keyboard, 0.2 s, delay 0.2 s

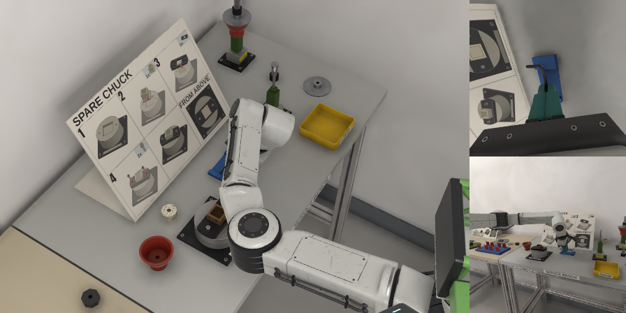R -5 1280 1047, -42 86 27, 73 50 -47, 4. Base. Camera 1320, 0 77 64, 100 0 0

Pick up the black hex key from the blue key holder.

> a15 r27 s24 k8 e12 j7 x4
